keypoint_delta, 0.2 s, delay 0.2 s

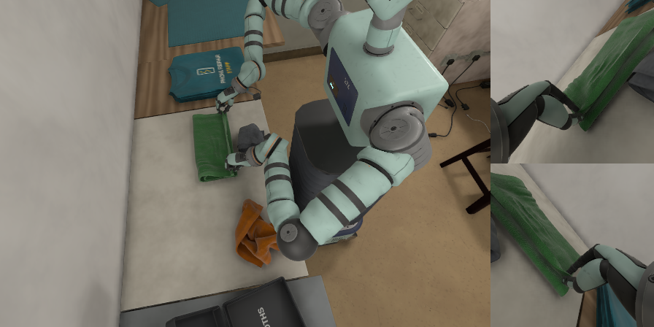R -131 784 709, -24 97 -9, -91 -25 -32, 0, tips 13 32 103, 14 48 104, 6 38 53. L -87 784 445, -26 97 0, 97 26 -1, 0, tips 14 -31 104, 14 -45 105, 5 -37 54. Base. Camera 1648, -4 86 51, 100 5 0

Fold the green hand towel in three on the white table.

R500500500522506508478494492t500481501i499517501m499500505 L500500500523506500478494500t499516501i498480500m500501505 B500500500
